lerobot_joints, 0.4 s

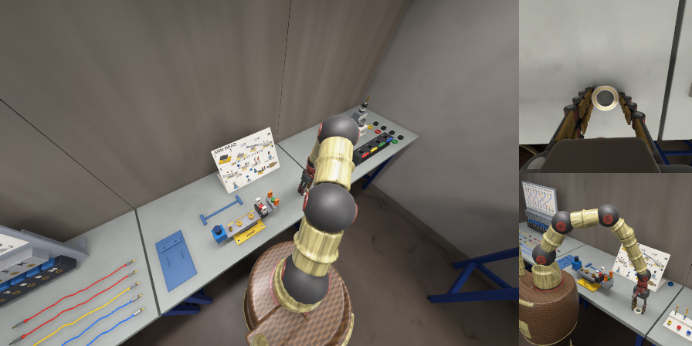R joints 51 32 37 84 0 27 -51, 394 -444 872, 0 0 -100, 0 -100 0, 52. Torso joints 337. Base. Camera 40 143 1823, 52 -34 -78, -55 -84 0
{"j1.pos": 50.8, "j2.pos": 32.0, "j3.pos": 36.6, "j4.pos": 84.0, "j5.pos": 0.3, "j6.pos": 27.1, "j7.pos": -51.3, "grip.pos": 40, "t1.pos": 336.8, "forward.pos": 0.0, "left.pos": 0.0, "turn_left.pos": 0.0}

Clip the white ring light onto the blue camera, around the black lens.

{"j1.pos": 50.7, "j2.pos": 31.8, "j3.pos": 36.6, "j4.pos": 84.2, "j5.pos": 0.3, "j6.pos": 27.1, "j7.pos": -51.2, "grip.pos": 31, "t1.pos": 336.8, "forward.pos": 0.0, "left.pos": 0.0, "turn_left.pos": 0.0}
